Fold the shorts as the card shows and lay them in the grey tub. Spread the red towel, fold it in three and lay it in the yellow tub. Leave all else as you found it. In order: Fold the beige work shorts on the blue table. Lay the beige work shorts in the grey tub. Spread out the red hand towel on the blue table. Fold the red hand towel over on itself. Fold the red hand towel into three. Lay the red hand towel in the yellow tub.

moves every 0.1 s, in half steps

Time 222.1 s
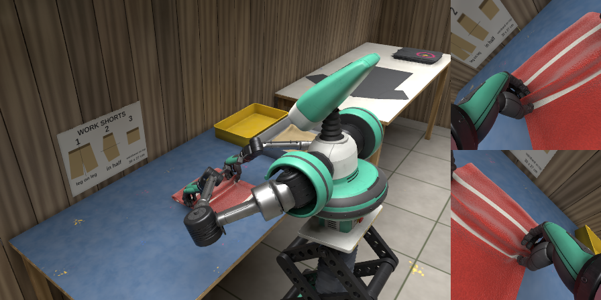C530 R505755626496600502417495556022t515526625i521564626m504562625r487556621l472559609e611716631 L470756580497600503574504433016t515469624i521439626m504438625r488439621l472442609e483698477

R502510501m500494500r500495500l500495500 Lt500494500i500508499m500506500r500504500l500505500
Rr500495500l500495500 Lr500504500l500505500
Ri500501500m500495500r500495500l500495500 Lt500495500i500502499m500505500r500504500l500505500
Rm500495500r500495500l500495500 Lt500494499m500500499r500504500l500505500
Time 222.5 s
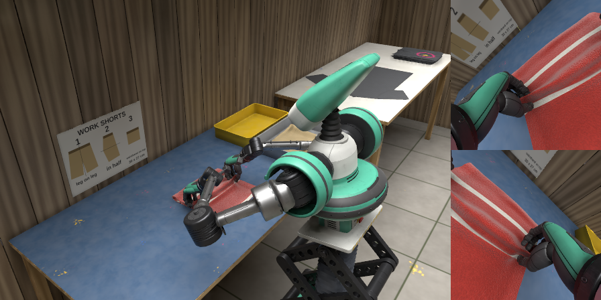C530 R505755627496600502417495556020t515525624i521563625m504558625r487550622l472553609e611716631 L469756580497600503574504433011t516467625i521442626m504441626r488444621l472448609e483698477

Rm500495500l500496500 Lt501482494i499511496m500506497r500506500l500501500
Rt500511498i500497500m500498499r500506500l500506500 L501510498t503469486i498519493m500510496l500499500
Rt502526492i499489497m500494497l501507500 Lt505460478i498525490m501513495
Rt504539484i499482493m500491495r500506500l501506500 L501508498i499522490
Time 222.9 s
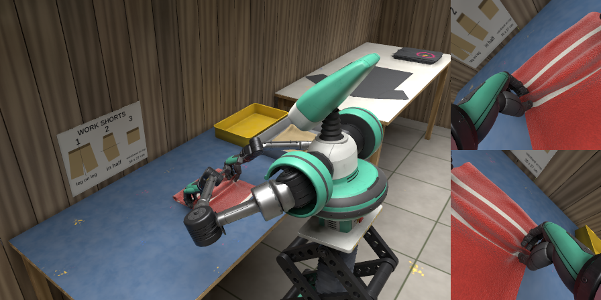C530 R505755626496600502417495556009t517534623i521560625m504556625r487554622l472556609e611716631 L470756580497600503574504433004t516463624i520445625m504443625r488448622l472448609e483698477

Rt504537482i499481492m501489495r500501500l500501500
Rt503532484i499481492m501489495l500499500 Lt504462479i499522489m500511495r500502500
Rm501488495r500498500l500498500 Ll500501500
Rt503532484i499480492l500498500 Li499523489
Rm500487495r500498500
R500506500r500498499l500499500 L501504498r500502499
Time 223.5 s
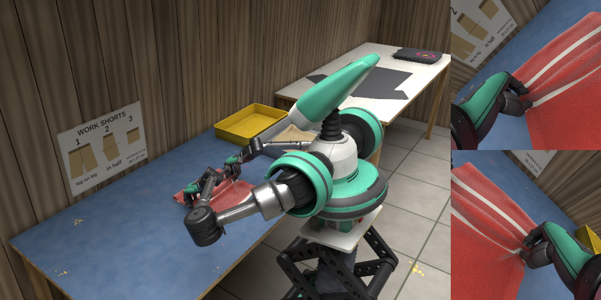C530 R505755626496600502417495556005t516538622i520560625m504556625r487554622l472555609e611716631 L470756580497600503574504433003t516463624i520445625m504444625r487449622l472448609e483698477

R502502501t504533483i500479491m501486494r500497499l500498500 L501498498
R502494501i500478491 L499492498
R502486501 L500484500500500500500t505461479
R502480501501502498500 L500478500
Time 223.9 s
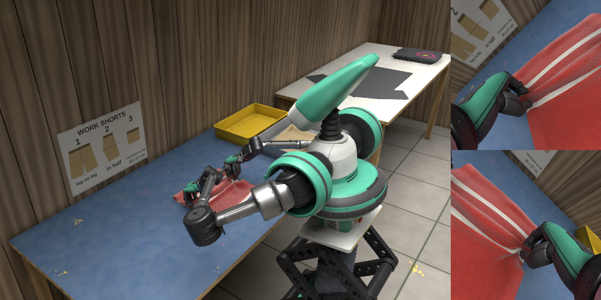C530 R506754626497600502417496556004t515538622i516559625m504555626r487552622l472553609e611716631 L470754580498600502574503433003t516462624i520445625m504444625r487449622l472449609e483697477

R502474499t505534482m501486493r501498500l500499500 L501472498
R502472499 L501470498i499524489m501511495
R502470499 L501468498
R502468499i503478491r500498499 L502468499r500502500l501501500
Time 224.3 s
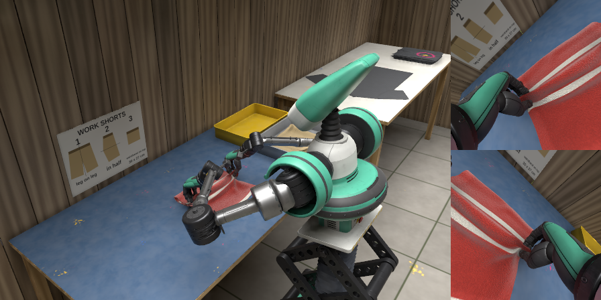C530 R506748626497600502417497556004t516538622i517559625m505555626r488552622l472552609e610714632 L470748579498600503574504433003t516462624i520445626m504444625r487449622l472449609e482695476

R502466499 L502466499499500502500m500512495
R503466497500500500500m500485493 L502464499
R503464495 L505464497t505461478r501502499
R505462495501500502500t503535482r500498500l500499500 L505462495502500501500t505460478i499524489
